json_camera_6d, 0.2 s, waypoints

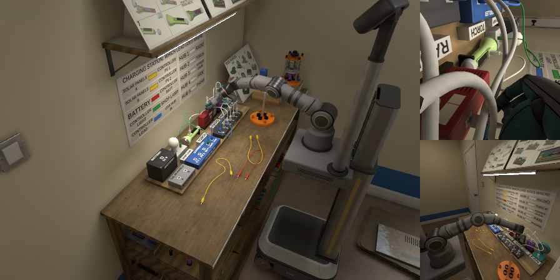R -19 -190 1727, -65 39 65, -46 48 -75, 3, tips 12 27 91, 15 48 93, 5 38 53. Base. Camera 1002, 0 -80 -60
{"arm": {"position": [-0.019, -0.190, 1.727], "rotation": [0.605, 0.785, 0.133, -0.459, 0.481, -0.747], "gripper": 0.003, "thumb": [0.012, 0.027, 0.091], "index": [0.015, 0.048, 0.093], "middle": [0.005, 0.038, 0.053]}, "base": [0.000, 0.000, 0.000]}

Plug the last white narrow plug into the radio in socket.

{"arm": {"position": [-0.018, -0.184, 1.735], "rotation": [0.609, 0.783, 0.129, -0.461, 0.482, -0.745], "gripper": 0.000, "thumb": [0.018, 0.052, 0.074], "index": [0.021, 0.024, 0.074], "middle": [0.006, 0.038, 0.053]}, "base": [0.000, 0.000, 0.000]}
